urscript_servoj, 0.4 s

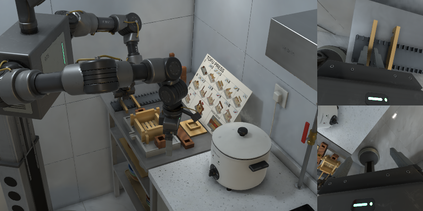R joints 111 13 -119 74 -73 26 150, 616 -177 373, 0 0 -100, 0 -100 0, 110. L joints 67 56 -129 106 -68 -30 -89, 225 527 44, -29 41 -87, 83 56 -1, 16. Torso joints 922. Base. Camera 791 -1318 1316, -16 81 -56, 98 19 0
servoj([1.9426, 0.2340, -2.0765, 1.2975, -1.2666, 0.4583, 2.6125]) # right
rq_move(0) # right
servoj([1.1637, 0.9859, -2.2522, 1.8475, -1.1877, -0.5162, -1.5605]) # left
rq_move(218) # left
set_torso([0.922])
set_base([0.000, 0.000, 0.0000])

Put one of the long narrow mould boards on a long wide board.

servoj([1.9419, 0.2339, -2.0770, 1.2964, -1.2663, 0.4585, 2.6117]) # right
servoj([1.0876, 0.9724, -2.2003, 1.7858, -1.1613, -0.5382, -1.5980]) # left
set_base([0.000, 0.000, 0.0001])
